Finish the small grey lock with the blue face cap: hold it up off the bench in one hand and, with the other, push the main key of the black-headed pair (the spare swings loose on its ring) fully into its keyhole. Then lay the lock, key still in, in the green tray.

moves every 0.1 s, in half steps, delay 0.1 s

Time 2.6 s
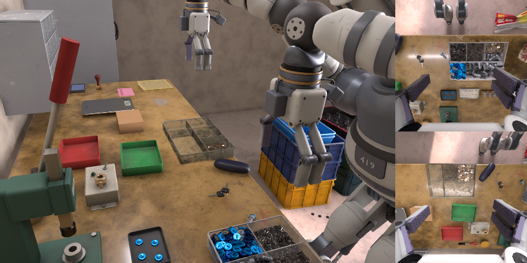C527 R499551466500600500532500405120e551512428 L540569361500600500532500405120e586521313

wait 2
Re510486507
R500500500500500500460e516476512 L500500500500500500460
R494508491500500500460e511486505 L500504503500498500460
R488524476500500500460 L498510506500494500460
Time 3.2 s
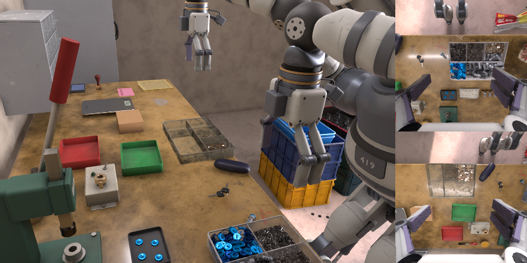C527 R499551466500600500532500405100e553509429 L540569361500600500532500405100e586521313

R477546456500500500460 L496518512500490500460
R469562440500500500461 L496526519500484500460
R463572428 L497534525500480500460
R461574427 L494538528500476500460
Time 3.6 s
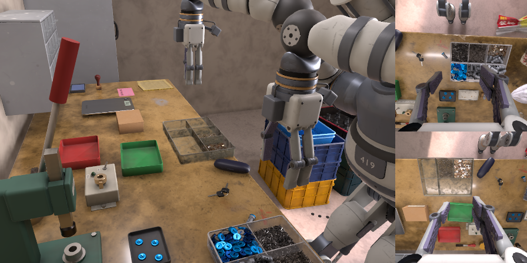C527 R495560458501600500532500405035e552512425 L539572364500600500539500408080e585521314

R460576426 L496540529500476500460
R461578427 L496542529500476500477e482512514
R461576427e488526489 L494542528502476501500e482514514
R463576426e487520498 L493540530502474501500e481512516
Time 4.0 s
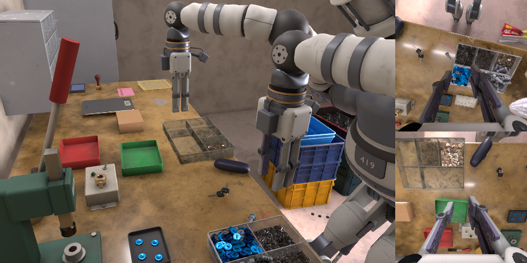C527 R487576443501600501532500405031e549521419 L538580369500600500554500416040e581522318

R475558440e492514497 L495538531502476501500
R489532467 L496540529500476500500
R497508490 L496530522500482500500
hold
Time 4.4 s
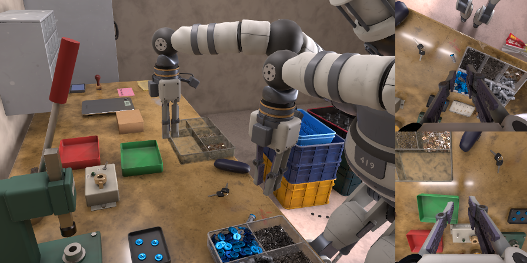C527 R481588431501600501532500405031e547525418 L537590376500600500570499428023e576525323

hold
L501500498
R500500500
hold
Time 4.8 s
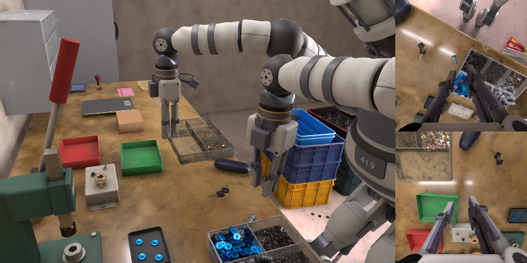C527 R481588432500600500532500405031e547525418 L537591377500600500571500429023e576525323

Re504476518
Re503458537
Re502454548
R500500500e501458553
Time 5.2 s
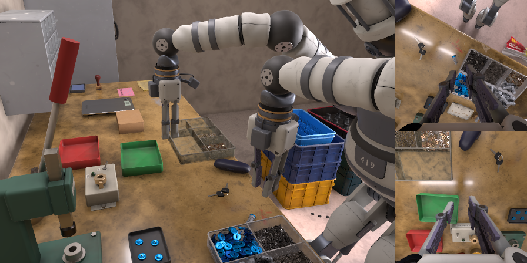C527 R482588432500600500532500405031e547518424 L537591377500600500571500429023e576525323

Re496464556
Re495468558
Re492476561
Re491480563
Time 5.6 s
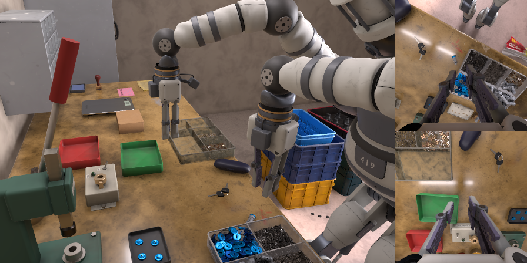C527 R481588431500600500532500405031e547513433 L537591377500600500571500429023e577525323

Re488488563
Re488492563
R502502501e486502564
Re484506563
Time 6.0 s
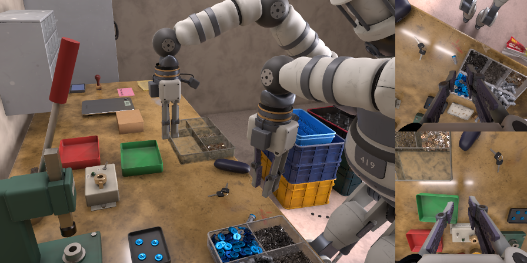C527 R482588431500600500532500405031e544510449 L537591377500600500571500429023e577525323

Re481514563
Re481518560
Re479526559
Re480530555
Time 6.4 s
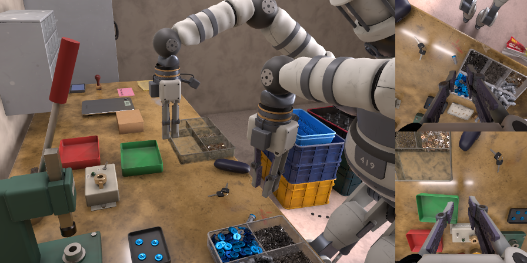C527 R482588431500600500532500405031e540514462 L537591377500600500571500429023e577525323

Re478536551
R500502500e477542548
Re479544542
R508506496e484538533 L499504502500498500500
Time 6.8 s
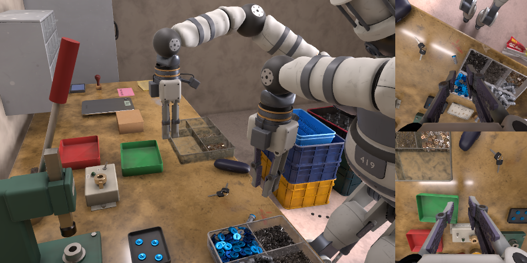C527 R482588432500600500532500405031e537519469 L537591377500600500571500429023e577525323

R526512484e495518524 L498508503500496500500
R548522471 L498514506500494500500
R572534456 L499522509500492500500
R585542448 L498532513500490500500
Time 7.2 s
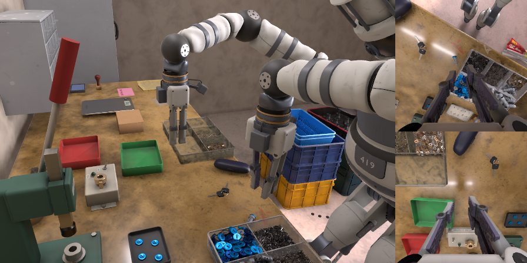C527 R491592426499600500532500405031e536523475 L537594378500600500574500432023e575526324

R590544444 L498538516500488500500
R590542444e503490485 L497542518500486503500
R592544446498498499500 L497544518500484503500
R583546451 L497542518500486500500
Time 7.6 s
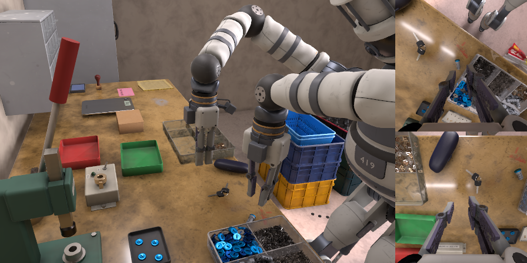C527 R509601415499600500533501406031e537520472 L536602382500600500580500440023e572528327

R563552462 L497536515500488500500e485522511
R539554477 L497530510500490500500e488520506
R518548489 L499522509502492501500e494510505
R504532498 L500512507
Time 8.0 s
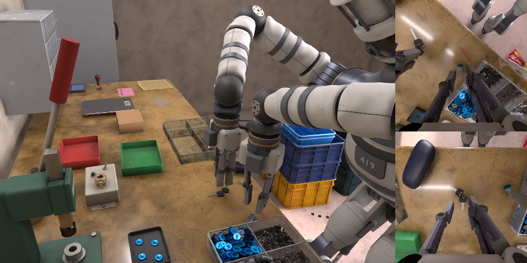C527 R518611409499600500533500406031e536520466 L535608384500600500584500446023e570531329

R500516500
hold
R500500500
hold
R500500500 L498502499
R500508497 L498514496
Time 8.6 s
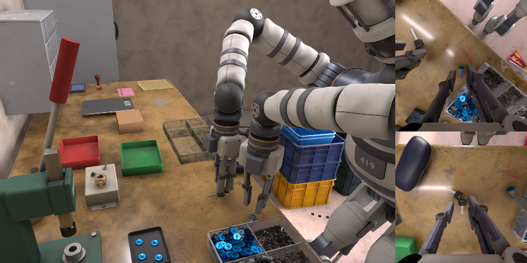C527 R519614409500600500533500406031e535522465 L535609385500600500585501447023e570532330

R498520496 L496528495498500499500
R496526495501502498500 L498540496
R498526499 L498544499
R500520500500500500500 L500534500
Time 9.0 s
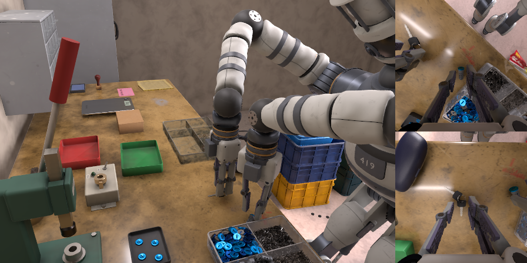C527 R518618408500600500532500405031e533524463 L535616384500600500585500447023e568535331

R500514500 L500524500
hold
R500504500 L500504500
hold
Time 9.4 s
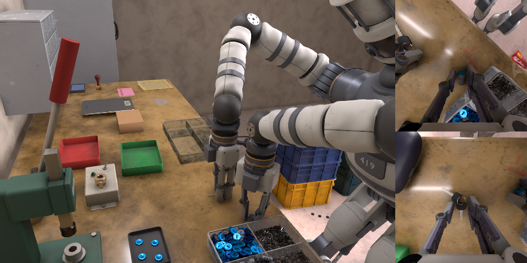C527 R518620408500600500533500406031e533525462 L535620384500600500585500447023e567536331

hold
R500502500500500500490 L500500500500500500477
R500502500500500500490
R500502500500500500490
hold
R500502500500500500490
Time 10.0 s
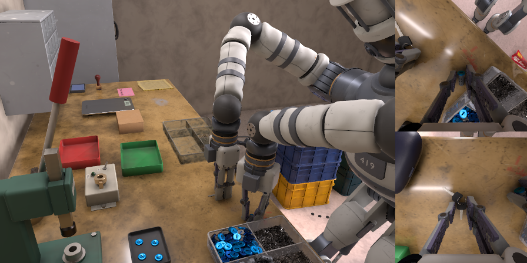C527 R518620408500600500533500406022e533525462 L535620384500600500585500447016e567536331

R500500500500500500494
hold
hold
hold
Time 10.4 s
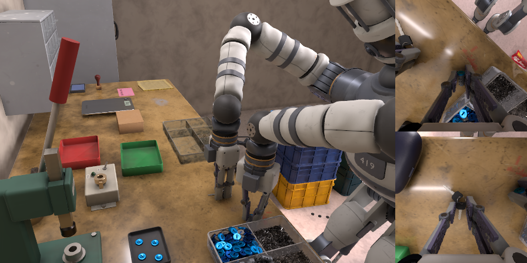C527 R518620408500600500533500406022e533525462 L535620384500600500585500447016e567536331

hold
L502500501
L505500506e498506499
L506500512
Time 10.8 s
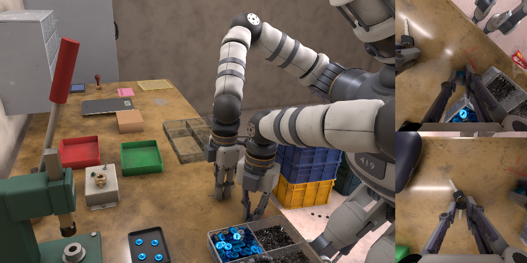C527 R518620408500600500533500406021e533525462 L535620384500600500585500447016e567536331

L509500514
L510500517
L510500517
L506500512
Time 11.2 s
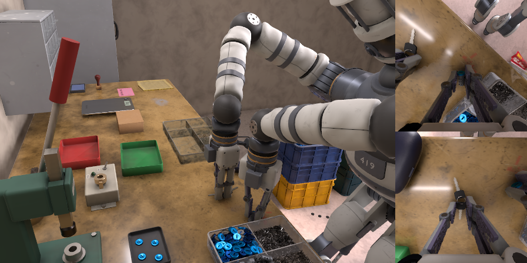C527 R518620408500600500533500406021e533525462 L537620388500600499585500447016e567537333

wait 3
L500500500500500500510
L500500500500500500507
hold
hold
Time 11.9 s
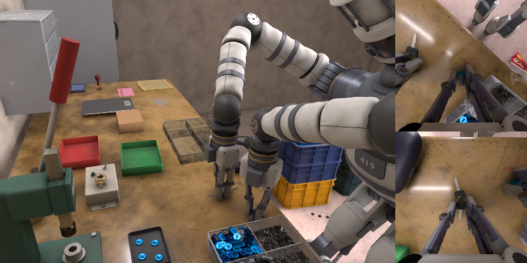C527 R518620408500600500533500406021e533525462 L538620388500600500585500447016e567536333

hold
hold
L498500496
L494500488
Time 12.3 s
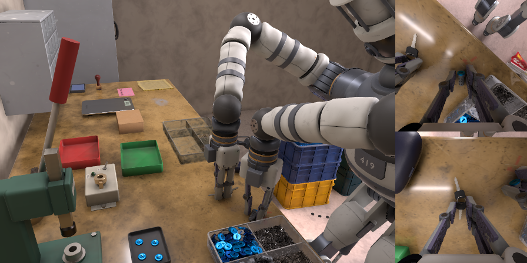C527 R518620408500600500533500406021e533525462 L538620388500600500585500447023e567536333

L489500482
L488500479
L490500483
hold
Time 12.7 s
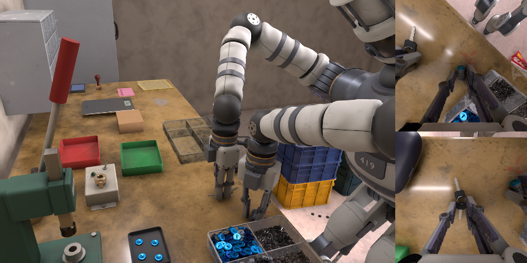C527 R518620408500600500533500406021e533525462 L536620385500600500585500447023e567537331

hold
hold
L500500500500500500477
hold
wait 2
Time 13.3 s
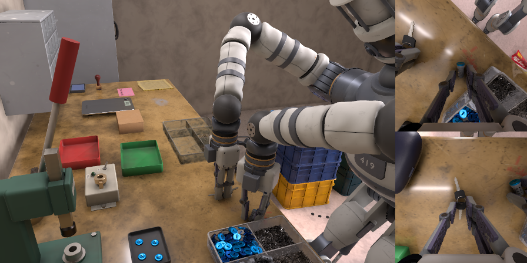C527 R518620408500600500533500406021e533525462 L535620384500600500585500447023e567537331

hold
hold
R500494500498500499500 L500494500502500501500
R500480500497500498500 L500480500503500502500
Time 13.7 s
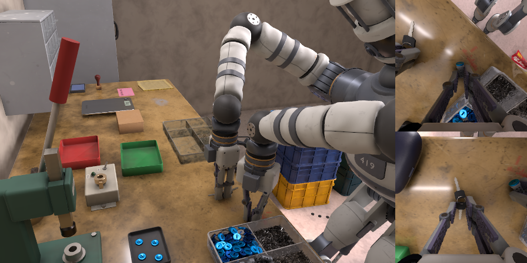C527 R518620408500600500533500406021e533524463 L535620384500600500585500447011e568537330

R501464498489500495500e504498538 L499462502510502507500
R501450498479500492500e507502562 L499448502517506515500
R501444496472500487500e507510575 L496444502523508519500e536484440
R499444494467500484500 L491446499528508523500
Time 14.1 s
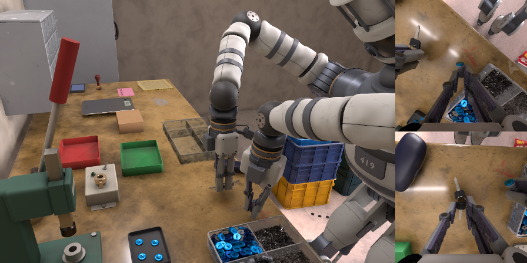C527 R518610408505599486532485407021e534524474 L535610384490599511582514445011e573532323

R495456489467500484500 L482458494528508523500
R493470482466500485500 L467470488528508523500
R489478477465500484500 L457480484527508524500
R486480475465500484500 L455486480528508526500
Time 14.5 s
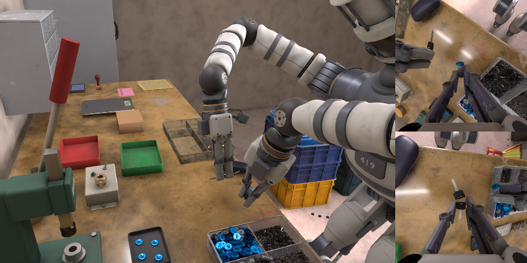C527 R517603405516592463529460413021e535531485 L529603382476592531574538445011e580534310

R486480475466500485500 L455484480528510526500
R486482475465500487500 L455484480528510526500e531550451
R487482478466500485500 L453484480527508524500e525554459
R487482478465500484500 L454486481528508526500
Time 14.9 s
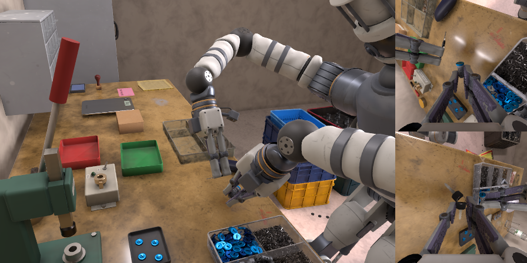C527 R514599400526578443524437426021e534540489 L519600378463578550562561451011e586544300

R488480476466500485500 L455484480530508524500
R488482476466502485500 L457486478530508524500
R488480476466502485500 L455484480527508524500
R487480478463500486500 L454484481527508524500
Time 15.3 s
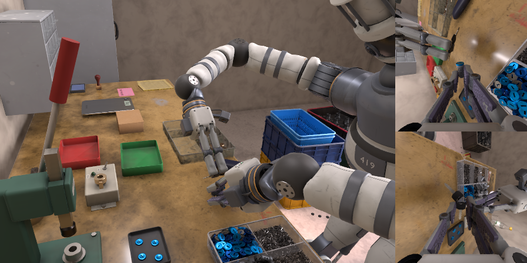C527 R512595395532561428517421441021e533546491 L511597374456561565549578460011e590553296

R485480477463500486500 L455484480528508526500
R487480478466500485500 L455484480528508526500
R487480478466500485500 L455484480528508526500
R487480478466500485500 L457484481528508526500
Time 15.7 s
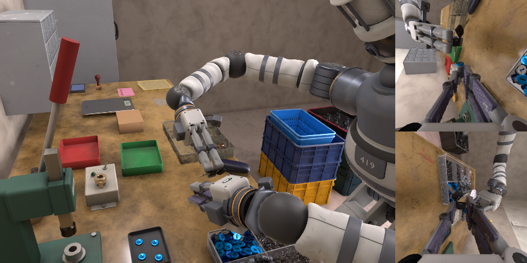C527 R509590390538535414507406465021e531557489 L500592369451536579530593477011e591572297

R489482477465500484500 L462486484528508526500
R493486475465500484500 L468486494528508526500
R495490476468502486500 L476490505527508524500
R495496479474502488500 L489494515523506522500
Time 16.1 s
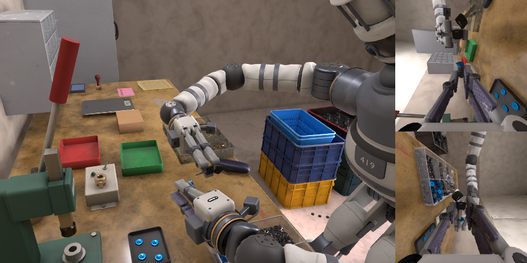C527 R507587386540512409498401486021e530565486 L494590367451514586514599492011e588582302

R497498483480500490500 L497496515518504516500e496544529
R497500490 L501498508
R496500495 L500500503
R497500498
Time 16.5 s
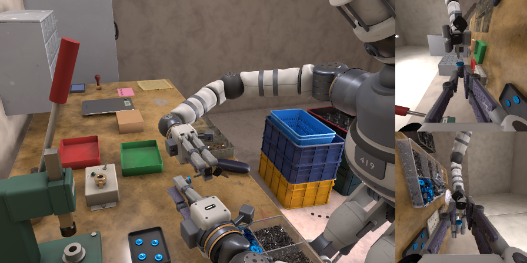C527 R506587383540499409492400498021e529571482 L493589369453500588505600502011e587591307

hold
hold
hold
R498500499501500498500
R498502496501500496500
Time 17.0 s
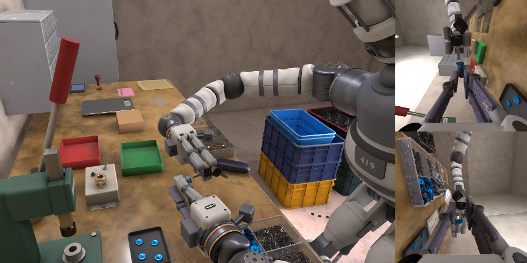C527 R506587383540499409492400497021e529571481 L493589369453501588505600502011e587590307

R498502496
hold
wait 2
R498500499
R496500499
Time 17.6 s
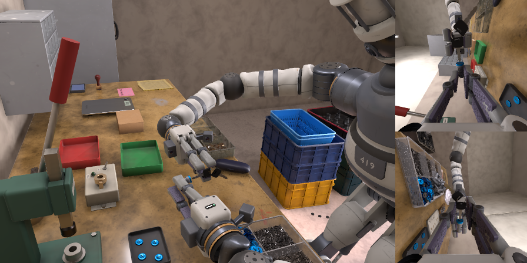C527 R505587382540499409490400497021e529571481 L493589369453501588505600502011e587590307

R494502498
R492502497
hold
R494500498
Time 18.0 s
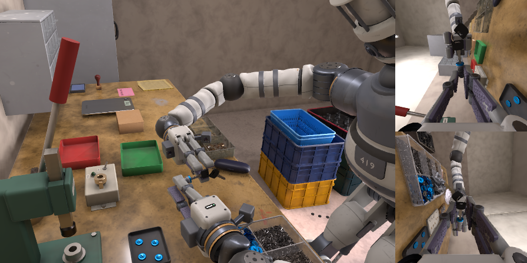C527 R504587382541499409490400497021e528572479 L493589369453501588505600502011e587590307

R494500498
R491502496
R491502496
R489502495
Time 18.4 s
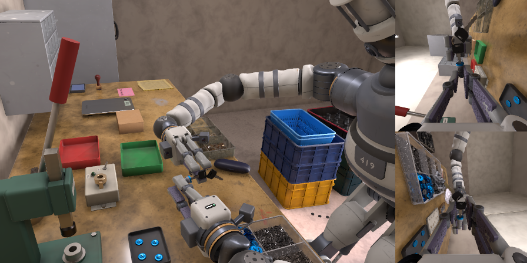C527 R502588381541499409491400497021e528572478 L493589369453501588505600502011e587590307

R489502495
R489502495
R488502496
R488502496
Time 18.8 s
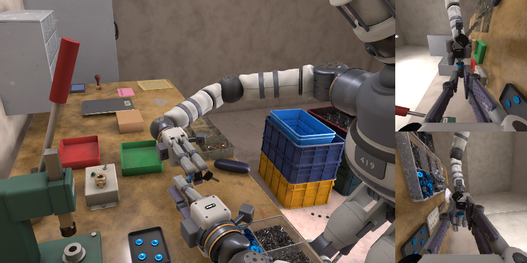C527 R500588380541499409490400497021e527572474 L493589369453501588505600502011e587590307

R488502496
R489502495
R486502495
R486502495
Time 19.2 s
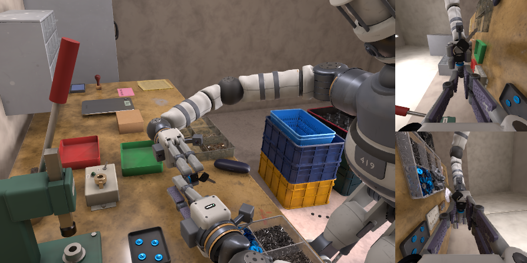C527 R498588379541499409490400497021e527572472 L493589369453501588505600502011e587590307

R490502497
R502500501 L502500501500500500500
hold
hold
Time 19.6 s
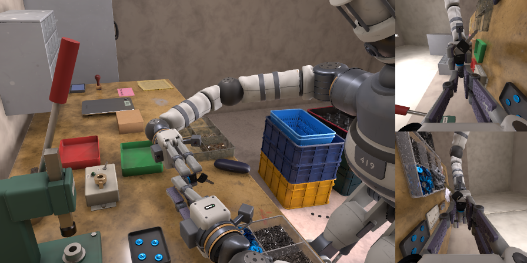C527 R498589379541499409490401497021e527573471 L493590369452501588505600502011e587590307

hold
hold
hold
L500500500500500500521
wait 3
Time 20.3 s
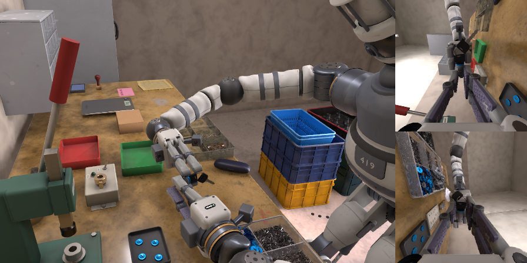C527 R498589379540499409490400497021e527572471 L493590369452501588505600502014e587590307

hold
hold
R499500504503500502500 L503498492
R495500514509496509500 L512496477
R492502521514492515500 L522494459
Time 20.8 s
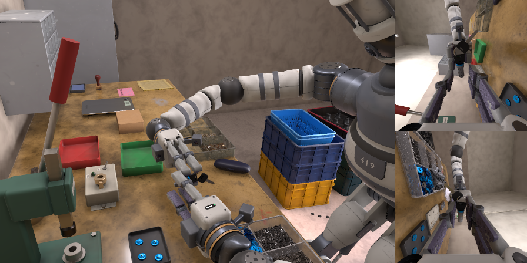C527 R498589380541501409492400496021e527571472 L493589368452501588505600502032e588590306

R496508526519488521500 L532492442
R500514530523486527500 L536490437
R502516531526486529500 L531490444500502500500
R504516532526486529500 L522492459
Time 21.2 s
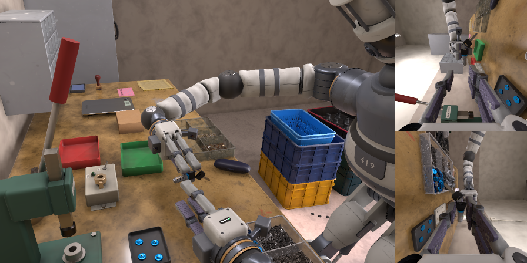C527 R497591385546520414509402482021e526564472 L500588356452501587505600502032e596588299

R504518532524486528500 L510496480
R500518534524486528500
R494514538524486528500
R488510543524486528500
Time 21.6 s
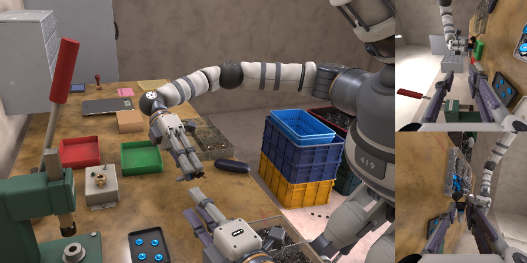C527 R497594392548544424531411467021e526557473 L502587352452501588505600502032e597588298

R481510546524486528500
R480510547527486527500
R479510546527486527500
R476508549524486528500
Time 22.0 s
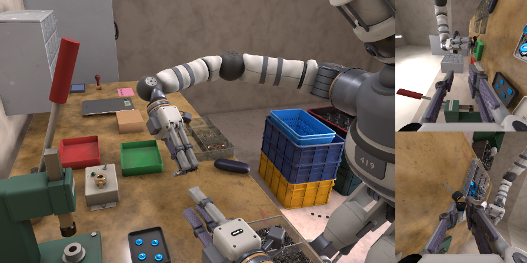C527 R494596402543566439551426456021e526550472 L502587352452501588505600502032e597588298

R471510550524486528500
R465512554526486529500
R461514553526486529500
R457512555524486528500
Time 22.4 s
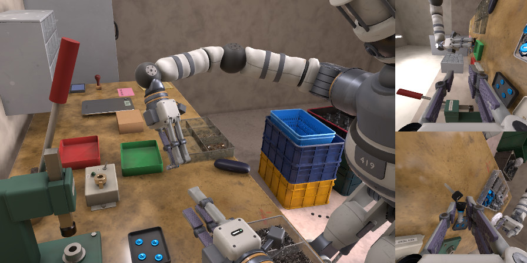C527 R487599413533583456568446451021e527545471 L502587353452501588505600502032e597588298

R456512557524486528500e501490496
R456512557526486529500e501490498
R453514555526486529500
R448514554526486529500
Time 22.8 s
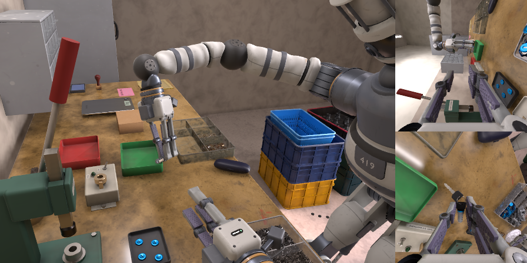C527 R478601425519595474582470451021e527543470 L502587353452501588505600502032e597588298

R445512554524486528500
R443512555526486529500
R441512554526486529500
R445510549524486528500
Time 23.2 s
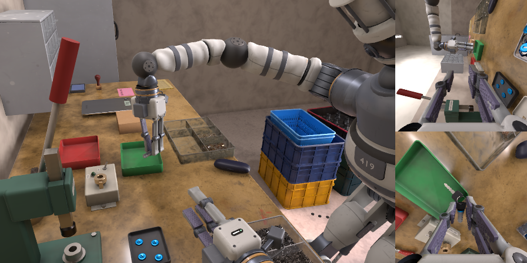C527 R467604437502600493590495457021e527542468 L502587353452501588505600502032e597588298

R455510541520488524500
R468508531514492518500
R483504517
hold
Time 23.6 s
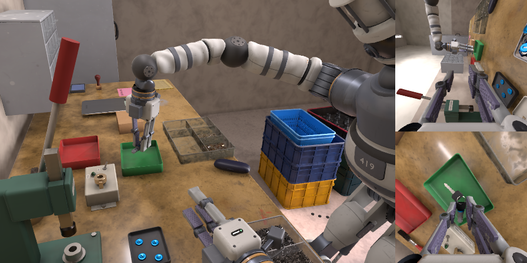C527 R458606445488599505592514464021e527541469 L502587353452501588505600502032e597588298

hold
hold
hold
hold
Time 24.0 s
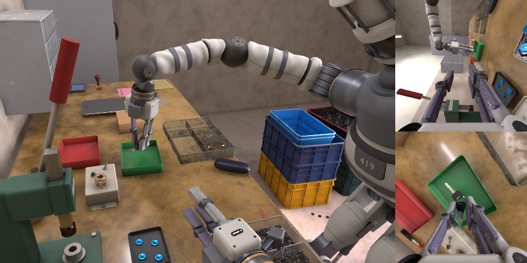C527 R458605445487599506592514464021e527541469 L502587353452501588505600502032e597588298

hold
hold
hold
R498520499
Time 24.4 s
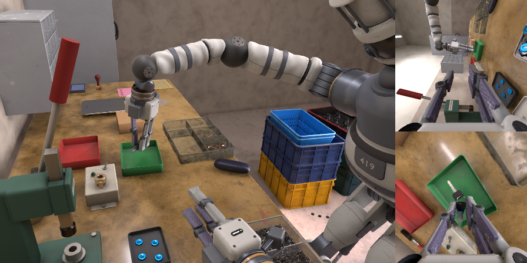C527 R458606445487599506592514464021e527541469 L502587353452501588505600502032e597588298

R497538498499500502500
R496550499
R496546499
R497536500
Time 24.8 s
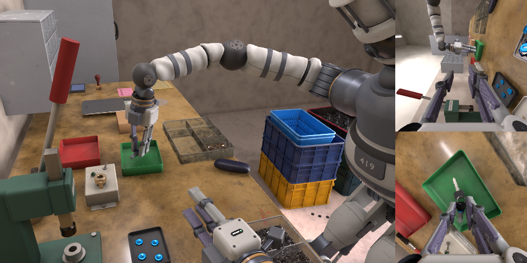C527 R458613445487599505592514464021e526546468 L502587353452501588505600502032e597588298

R497522500e499518502 L501500498
hold
hold
hold
